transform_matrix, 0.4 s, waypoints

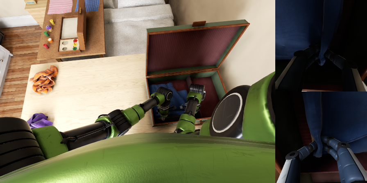R 250 -392 63, -1 0 -100, 100 0 -1, 1, tips 0 -13 143, 12 5 146, -12 5 146. L 254 -199 63, -1 0 -100, -100 -1 1, 1, tips 0 14 142, 12 -4 147, -12 -4 147. Base. Head -8 69. Camera 88 -10 1006, 36 -5 -93, -14 -99 0
right matrix: -0.004 1.000 -0.010 0.250 1.000 0.004 0.004 -0.392 0.004 -0.009 -1.000 0.063; gripper: 0.001; thumb: 0.000 -0.013 0.143; index: 0.012 0.005 0.146; middle: -0.012 0.005 0.146
left matrix: 0.008 -1.000 -0.006 0.254 -1.000 -0.008 0.001 -0.199 -0.001 0.006 -1.000 0.063; gripper: 0.001; thumb: 0.000 0.014 0.142; index: 0.012 -0.004 0.147; middle: -0.012 -0.004 0.147
base: 0.000 0.000 0.000
head: -0.138 1.201

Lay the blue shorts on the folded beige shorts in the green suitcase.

right matrix: -0.003 0.999 -0.036 0.247 1.000 0.003 -0.001 -0.392 -0.001 -0.036 -0.999 0.057; gripper: 0.000; thumb: 0.000 0.012 0.130; index: 0.012 -0.018 0.134; middle: -0.012 -0.016 0.134
left matrix: 0.008 -0.999 -0.031 0.251 -1.000 -0.008 0.005 -0.199 -0.005 0.031 -1.000 0.059; gripper: 0.000; thumb: 0.000 -0.009 0.131; index: 0.012 0.021 0.133; middle: -0.012 0.018 0.134
